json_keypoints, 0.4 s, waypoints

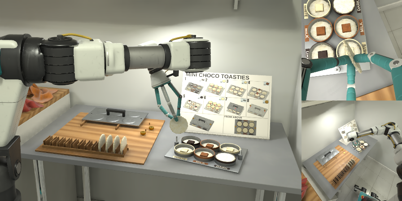R 424 -560 916, -26 -39 -88, -48 85 -23, 3, tips 0 -7 199, 9 5 200, -5 2 199. Base. Camera -831 -408 1421, 95 -4 -32, -3 -100 1
{"arm": {"points": [455.4, -513.1, 1021.8, 429.8, -569.3, 918.3, 419.0, -550.2, 913.1], "thumb": [0.0, -7.2, 199.1], "index": [8.8, 5.1, 200.0], "middle": [-5.4, 1.8, 198.9]}, "base": [0.0, 0.0, 0.000]}

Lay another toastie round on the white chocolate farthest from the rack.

{"arm": {"points": [464.6, -605.6, 988.3, 432.0, -677.5, 897.4, 414.6, -667.8, 898.2], "thumb": [0.0, -3.7, 197.7], "index": [-0.1, 0.0, 196.9], "middle": [1.6, -0.3, 196.2]}, "base": [0.1, 0.0, 0.000]}
